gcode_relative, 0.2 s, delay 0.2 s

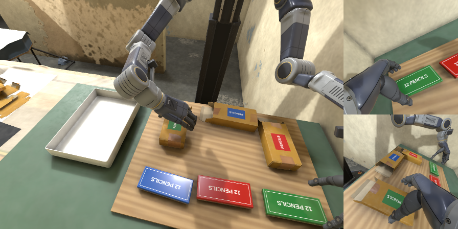R 515 -140 89, -29 -1 -96, -3 100 0, 96, tips 15 -12 123, 21 106 124, 4 106 125, -13 107 122, -28 104 102. L 714 281 79, 1 -26 -97, -100 -3 0, 92, tips 15 7 124, 21 -100 125, 4 -101 125, -12 -101 122, -28 -101 104. Base. Camera 919 -87 547, -67 -12 -74, -20 98 3

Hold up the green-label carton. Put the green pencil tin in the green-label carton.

T1 G91 G1 X-2.4 Y-2.1 Z-17.7
T2 G91 G1 X0.0 Y0.8 Z-15.9 A0.0 B0.0 C0.0 S87.5
T2 M100 (thumb) 0.0 -5.0 1.0
T2 M100 (index) 0.0 3.1 1.7
T2 M100 (middle) 0.0 2.3 0.0
T2 M100 (ring) 0.1 3.2 -0.1
T2 M100 (little) 0.2 3.7 0.9
